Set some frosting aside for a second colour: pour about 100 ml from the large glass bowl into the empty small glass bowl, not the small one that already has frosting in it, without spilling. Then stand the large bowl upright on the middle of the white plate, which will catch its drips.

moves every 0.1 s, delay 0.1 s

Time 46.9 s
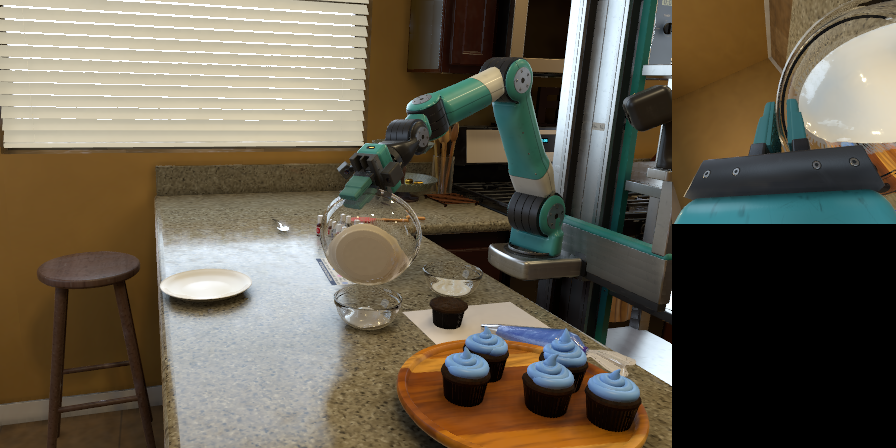C514 R507557505444553436539585535011e593503581

hold
hold
hold
hold
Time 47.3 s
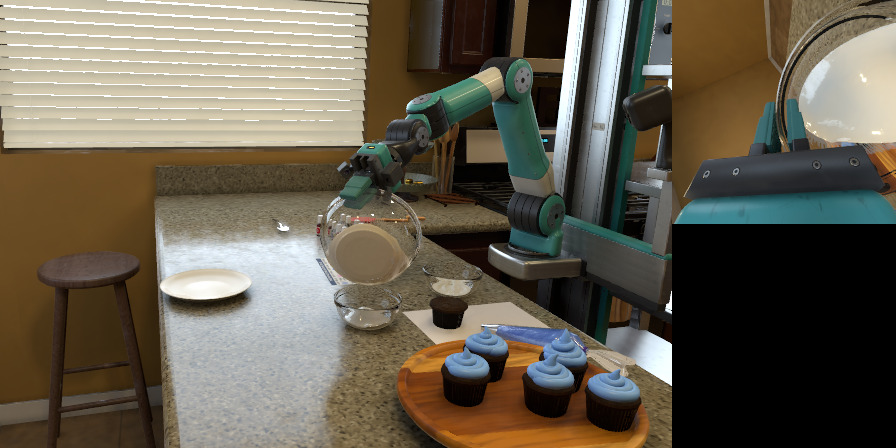C514 R507557505444553436539585535011e593503581

hold
hold
hold
hold
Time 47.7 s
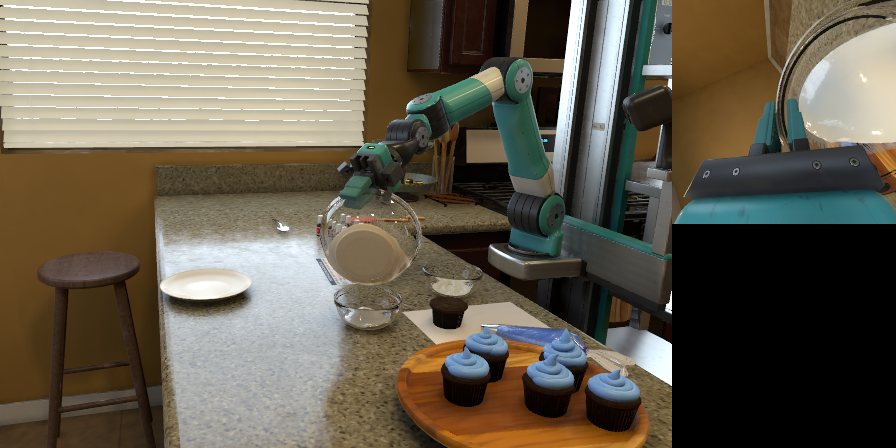C514 R507557505444553436539585535011e593503581

hold
hold
hold
hold
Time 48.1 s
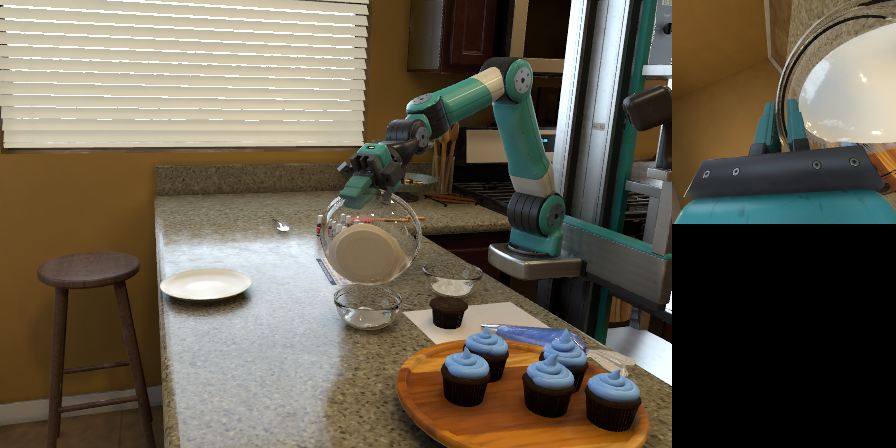C514 R507557505444553436539585535011e593503581

hold
hold
R502501496502498499500
R502504491505496499500
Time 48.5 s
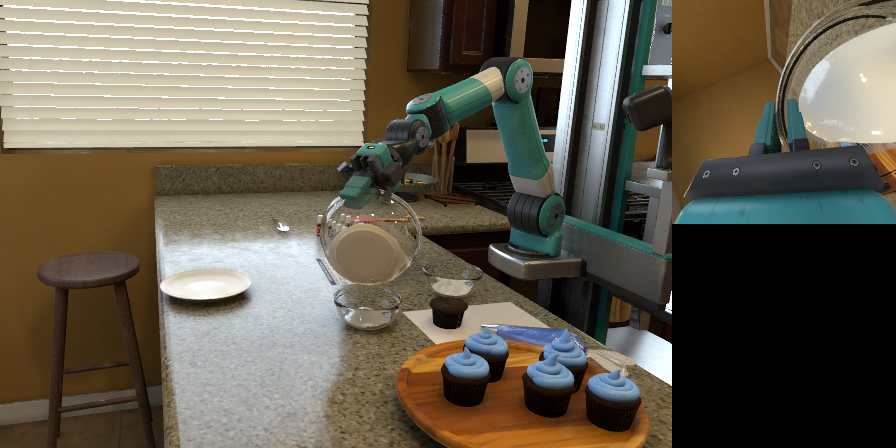C514 R507557505444553436539585536011e593503581

R503507485509494499500
R505509482512492499500
R507510481514491499500
R507510482515491499500
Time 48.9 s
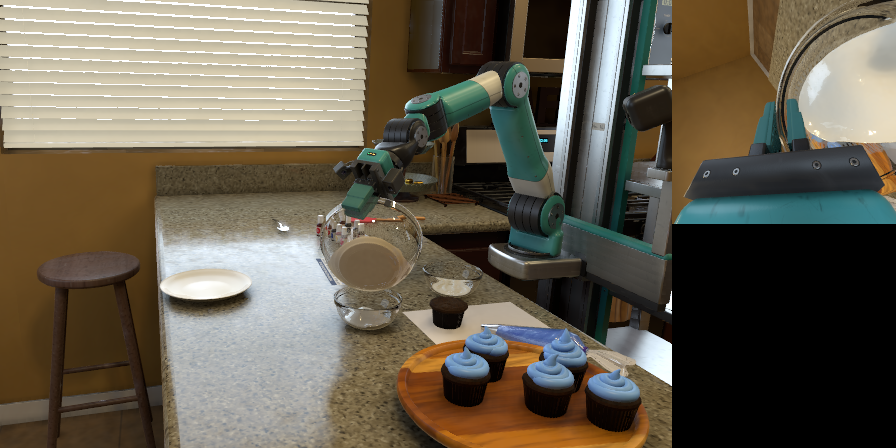C514 R509561499451563440536578552011e591505577

R508509484516491499500
R509508485517490499500
R510506487518490499500
R510505489518491500500
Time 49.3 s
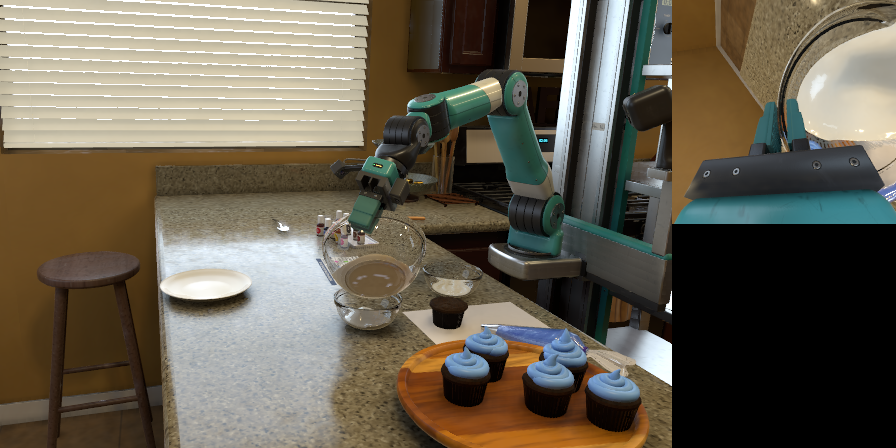C514 R512566492458576450527563573011e588509570

R512504490518492499500
R512504490518491501500
R512504490518491501500
R513504491517490502500
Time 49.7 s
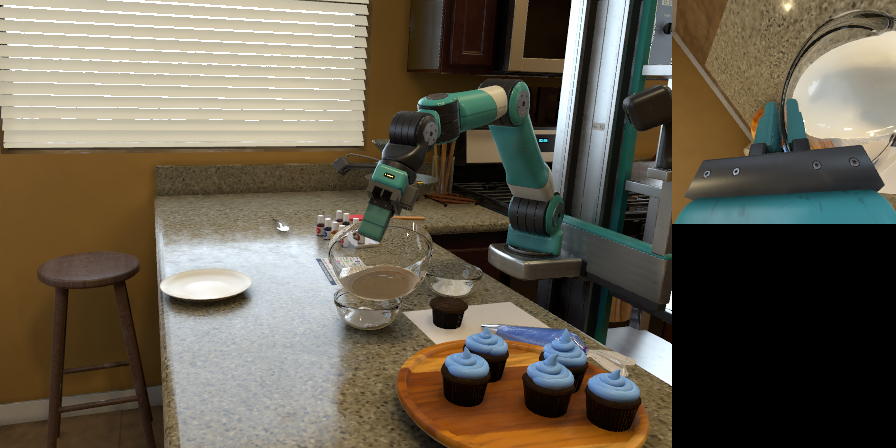C514 R516569487463586465517543589011e587514562

R513506493517490502500
R511506496517491503500
R502507501517491504500
R493508507517490504500
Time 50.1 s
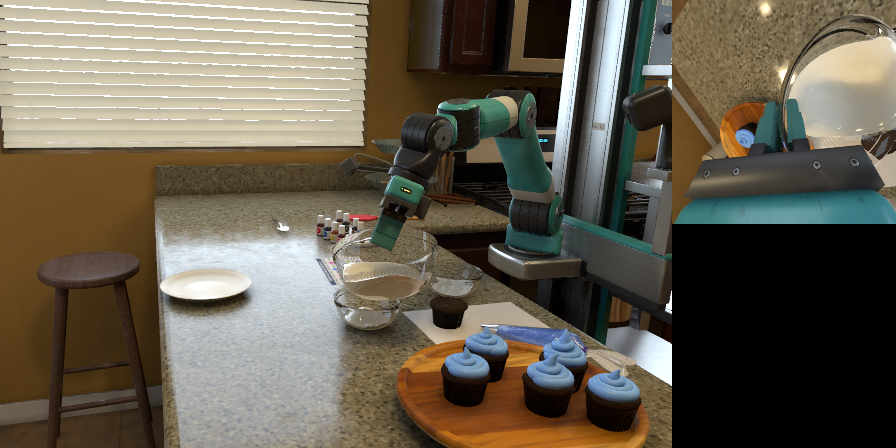C514 R520572484463591481502521598011e589519553

R481510515517489505500
R475511520515489505500
R471512524516489506500
R470511525516490505500
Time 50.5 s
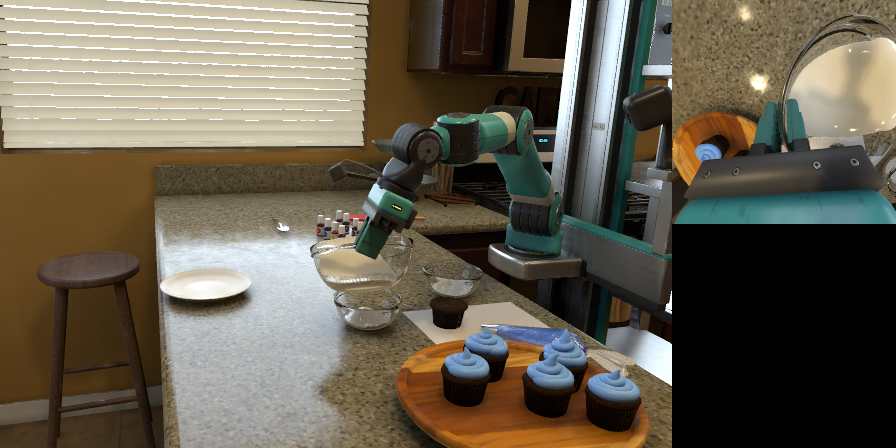C514 R512576490459591495485499599011e586527547

R468512526516489506500
R466512529514488506500
R462511533514487507500
R459510536513486506500
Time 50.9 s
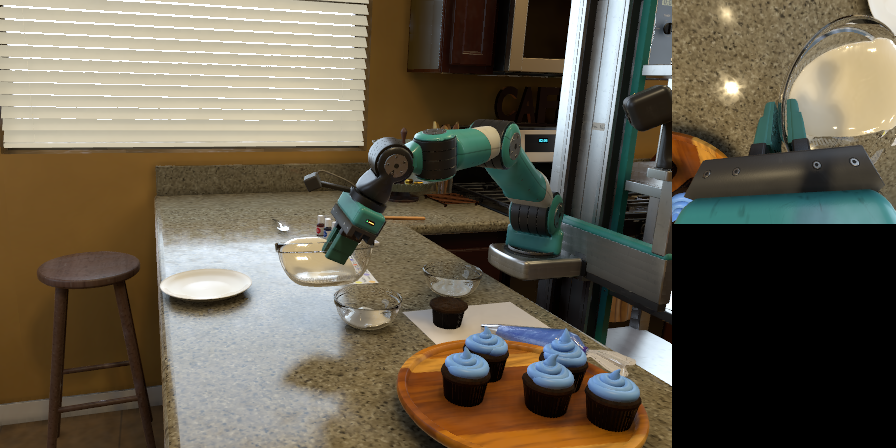C514 R498582500452588504469479593011e580534546

R459508536511486505500
R457507539509485505500
R457505538506485505500
R456504539505485505500
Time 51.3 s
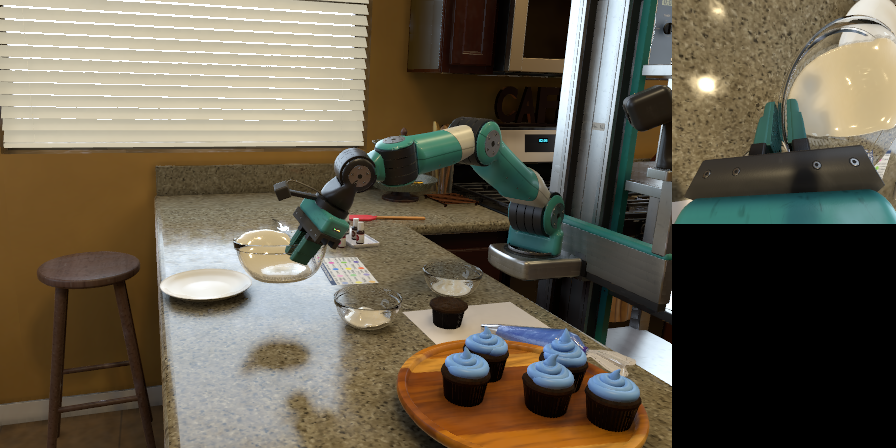C514 R483586512447585503453468582011e572534554

R458506537505486504500
R458508536504486504500
R457510537503486504500
R458513536503487504500
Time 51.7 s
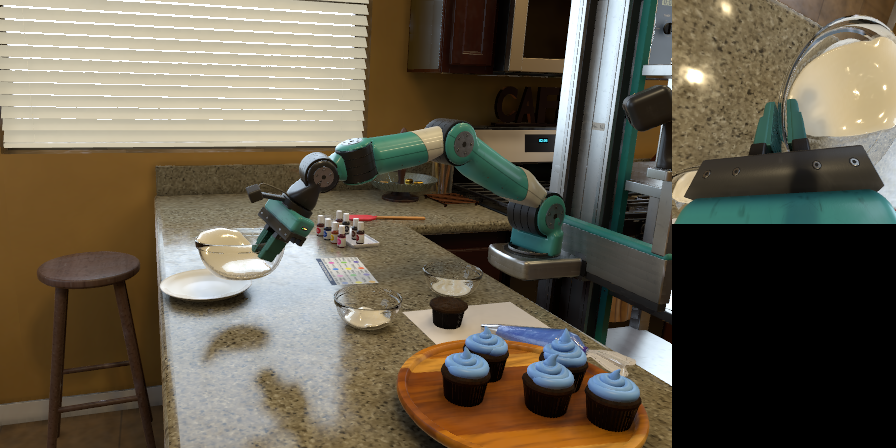C514 R464591529445583491434464567011e562535565

R463515531503489504500
R467515528502490504500
R475512521502492503500
R483508515501495503500
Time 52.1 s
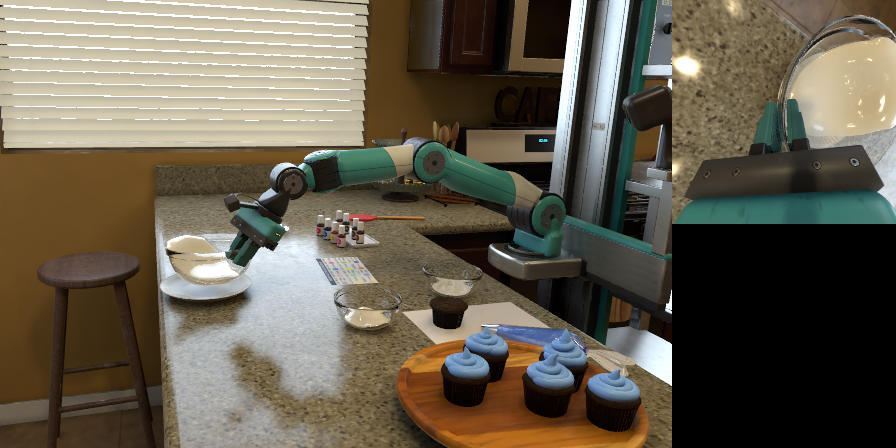C514 R451598540446583483425463555011e551547575

R490503507
hold
R499496499503501504500
hold
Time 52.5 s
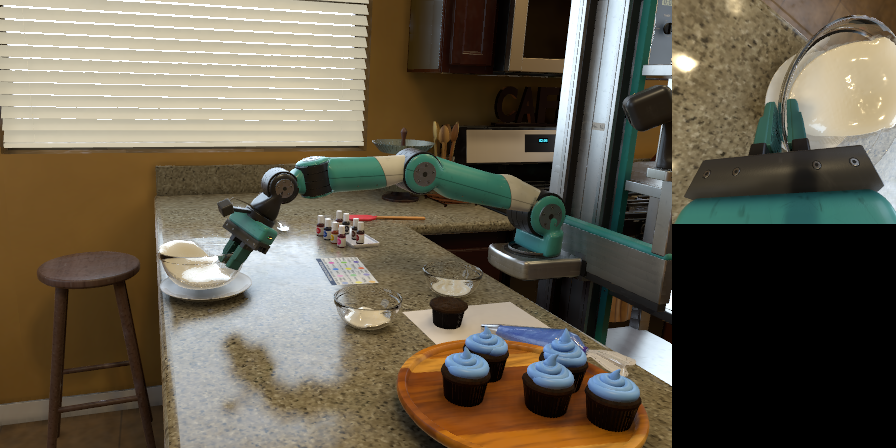C514 R446601544447583481423463552011e547553578

R499496500502500504500
R499497501502499504500
hold
hold
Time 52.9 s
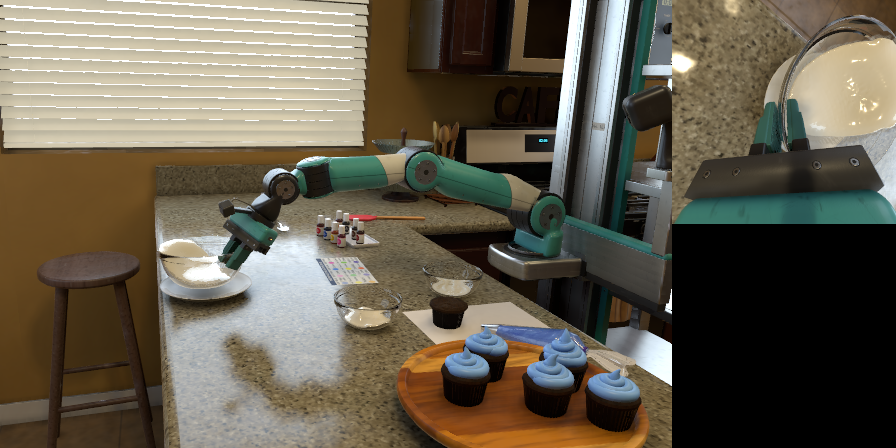C514 R446601545445582482424460551011e548552578

hold
hold
R498496500502501504500
R497496500
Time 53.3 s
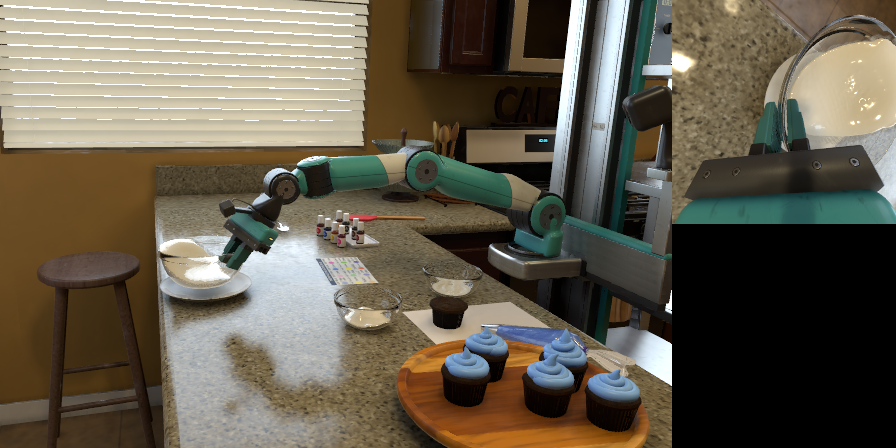C514 R447601545446582482424461551011e548552578

hold
hold
R499497500
hold
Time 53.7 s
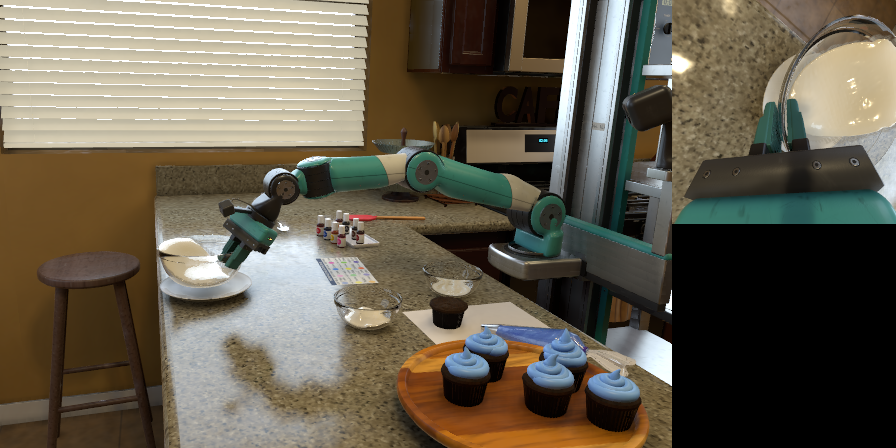C514 R446601545445581482424459551011e548552578

R499497500
R500500502503501504500
R501505504504502504500
R501508504504502504500
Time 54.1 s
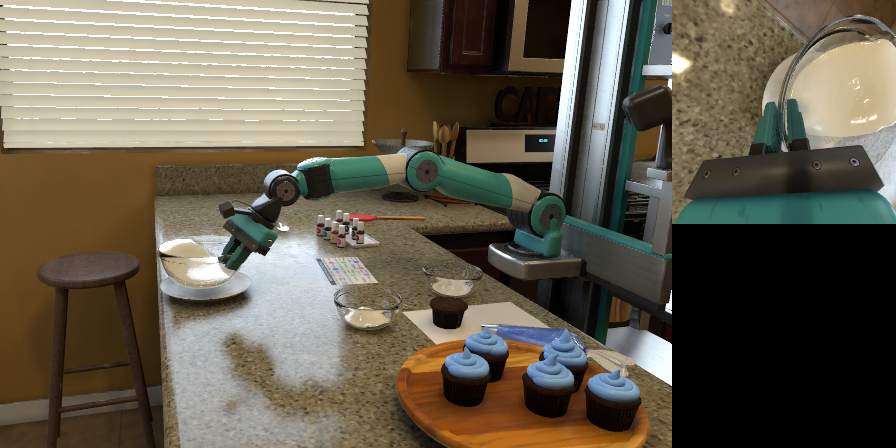C514 R446602545444581484425458552011e548552577

R500508504503501504500
R500507503
R500504502
R500501500502500503500
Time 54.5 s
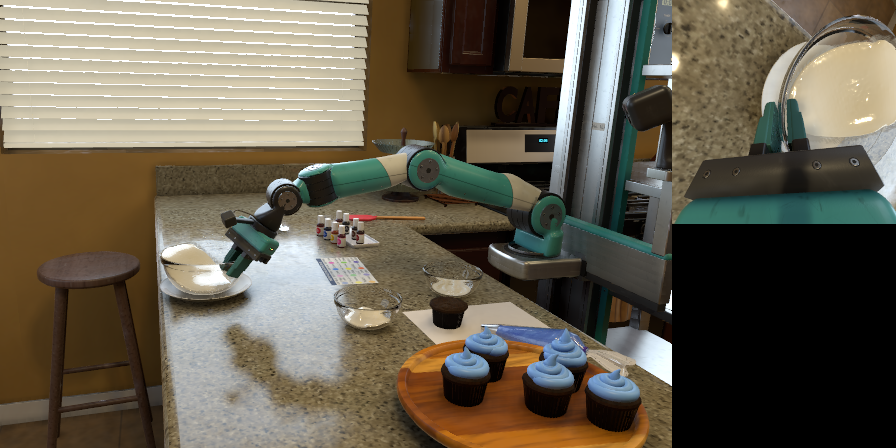C514 R446606546443581486426457552011e548551577

hold
R500498500
hold
hold
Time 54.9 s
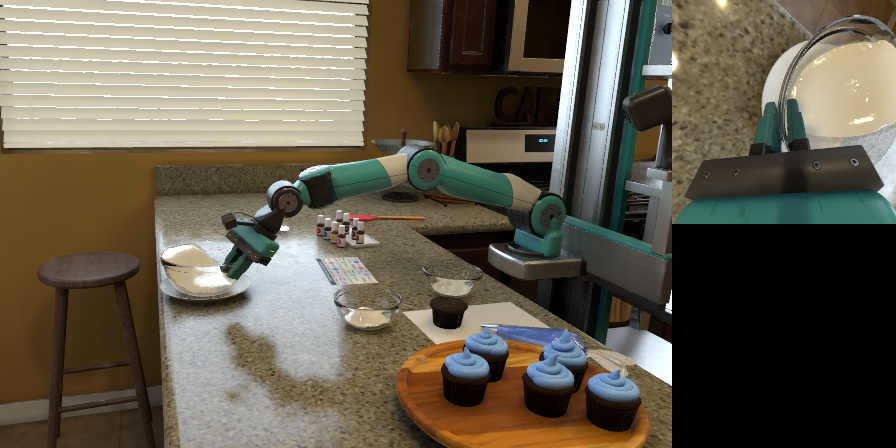C514 R446607546442580486427456552011e548551577

R499500500500501500534
hold
hold
hold
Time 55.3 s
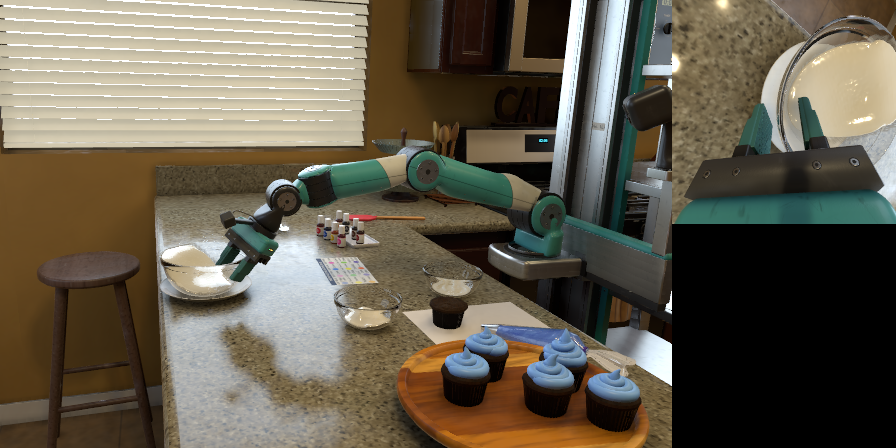C514 R446606546442581486427457552044e548552577

R501500500
R505494501
R509486502
R514477504
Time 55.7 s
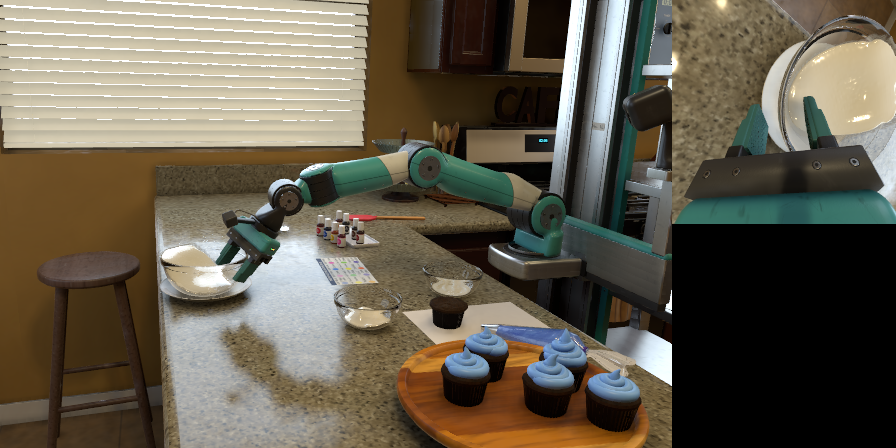C514 R447605547442580487427456552045e549550577

R517471504500500499540
R518465504500500499540
R515463503500499499540
R511463503500500500523
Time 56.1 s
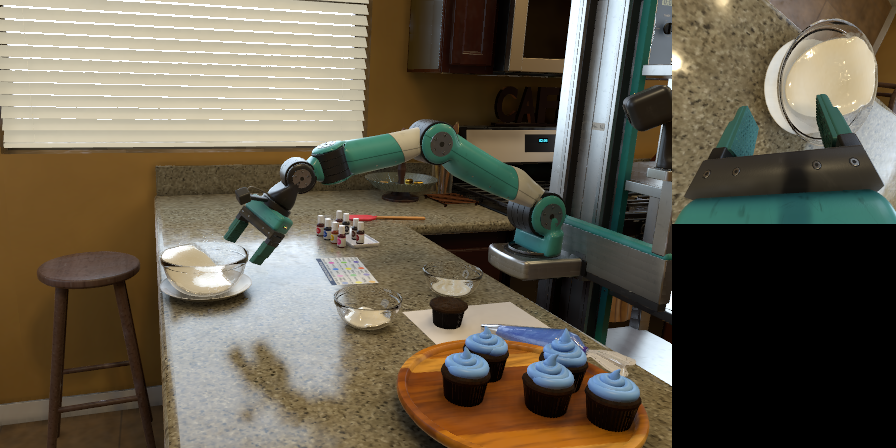C514 R453594548442581487427456552071e555537578

R507465502
R504472501
R502481501
R501491500
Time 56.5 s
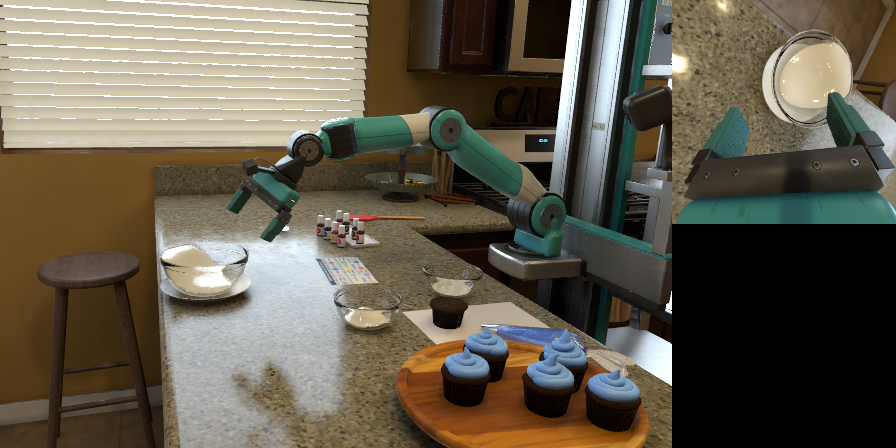C514 R457579549442581487427456552094e559530580

hold
hold
hold
hold
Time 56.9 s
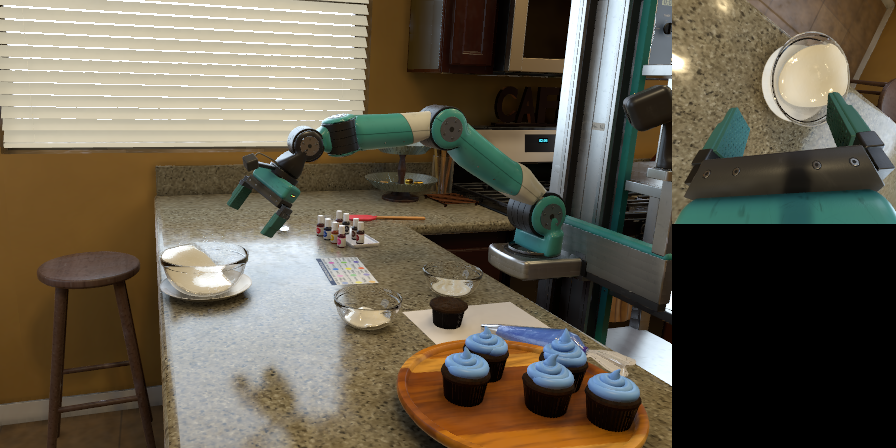C514 R457578549442581487427456552094e560529580

hold
R501501500
R502501501
hold
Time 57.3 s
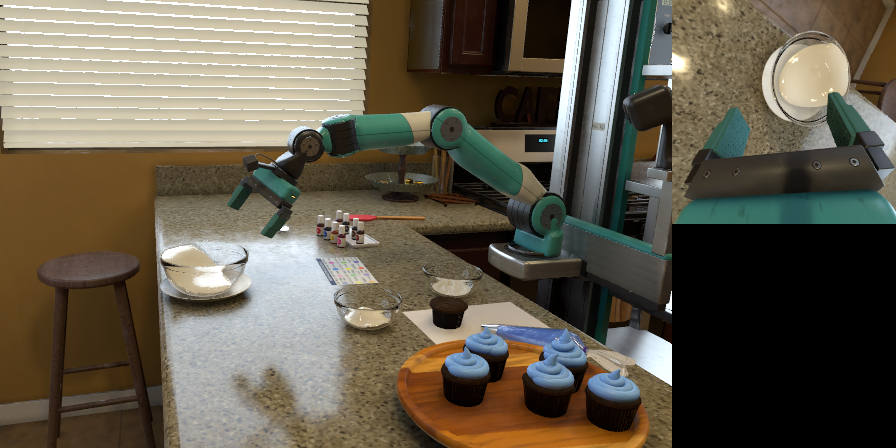C514 R457578549442581487427456552094e560529580

R500500500
hold
hold
hold
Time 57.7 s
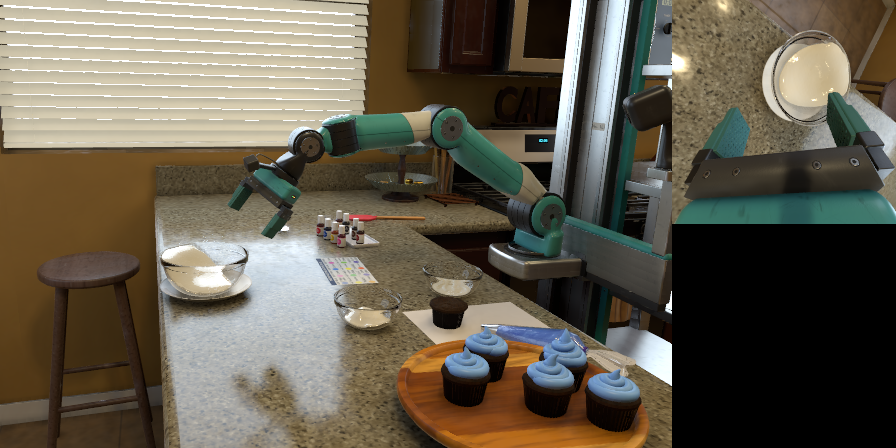C514 R457578549442581487427456552094e560529580

hold
hold
hold
hold
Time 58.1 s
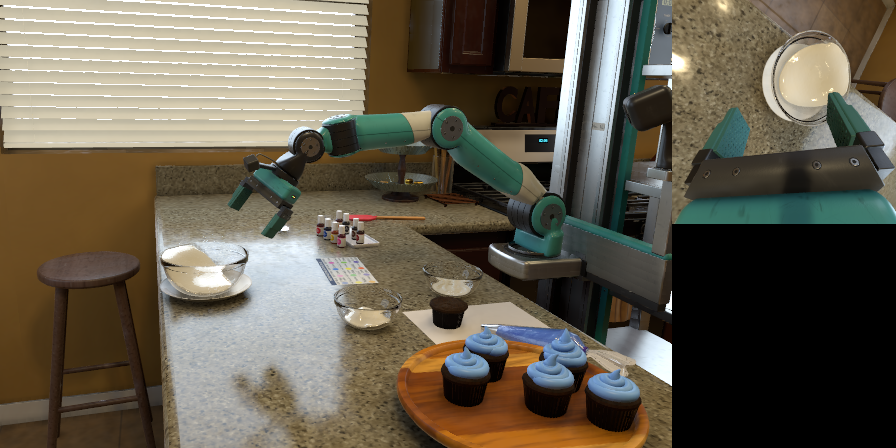C514 R457578549442581487427456552094e560529580

hold
hold
hold
hold
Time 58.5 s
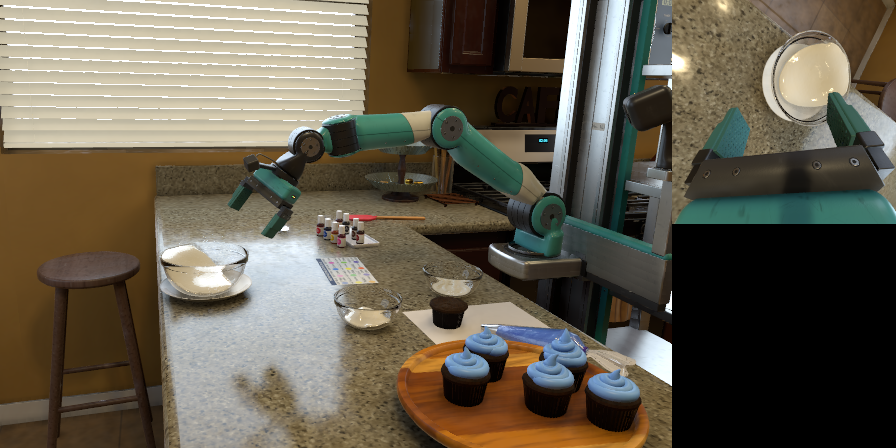C514 R457578549442581487427456552094e560529580

hold
hold
hold
hold
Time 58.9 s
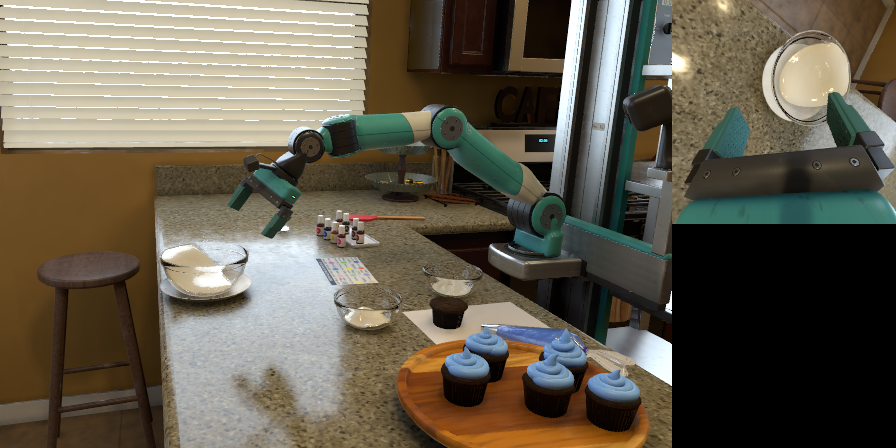C514 R457578549442581487427456552094e560529580

done
